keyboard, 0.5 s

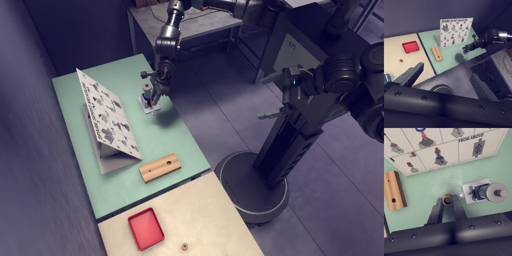R -122 993 843, -32 93 -16, -42 1 91, 23. L 241 584 518, -64 73 24, 18 -16 97, 110. Base. Camera 1162, 5 82 57, 100 -6 0

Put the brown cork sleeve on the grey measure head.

R> a32 r38 w88 e9 x22
